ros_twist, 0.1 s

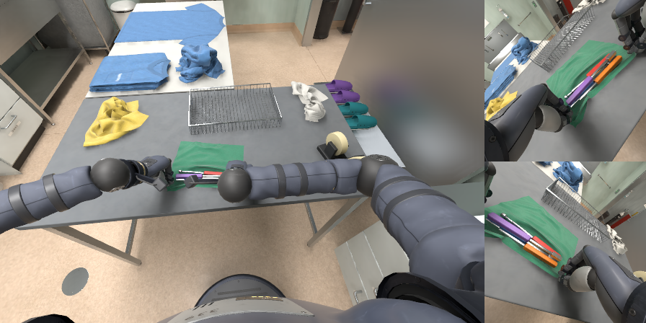R 442 -14 867, 2 -1 -100, 99 -14 2, 0, tips 16 42 125, 21 53 126, 4 47 125, -13 47 121, -28 49 110. L 476 193 868, 0 -3 -100, -93 37 -1, 0, tips 13 -40 124, 22 -49 125, 4 -50 125, -12 -51 122, -28 -53 109. Base. Head -6 54. Camera 123 -7 1437, 58 -6 -81, -10 -99 0

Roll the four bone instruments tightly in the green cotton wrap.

right_twist: {linear: {x: 0.005, y: -0.002, z: 0.017}, angular: {x: 0.00, y: 0.00, z: 0.00}}
right_gripper: {position: 0.000}
right_thumb: {thumb_x: 0.000, thumb_y: 0.000, thumb_z: 0.000}
right_index: {index_x: 0.000, index_y: 0.000, index_z: 0.000}
right_middle: {middle_x: 0.000, middle_y: 0.000, middle_z: 0.000}
right_ring: {ring_x: 0.000, ring_y: 0.000, ring_z: 0.000}
right_little: {little_x: 0.000, little_y: 0.000, little_z: 0.000}
left_twist: {linear: {x: 0.012, y: -0.001, z: 0.014}, angular: {x: 0.00, y: 0.00, z: 0.00}}
left_gripper: {position: 0.000}
left_thumb: {thumb_x: 0.000, thumb_y: 0.000, thumb_z: 0.000}
left_index: {index_x: 0.000, index_y: 0.000, index_z: 0.000}
left_middle: {middle_x: 0.000, middle_y: 0.000, middle_z: 0.000}
left_ring: {ring_x: 0.000, ring_y: 0.000, ring_z: 0.000}
left_little: {little_x: 0.000, little_y: 0.000, little_z: 0.000}
cmd_vel: {linear: {x: 0.000, y: 0.000}, angular: {z: 0.00}}
head: {pan: 0.00, tilt: 0.00}
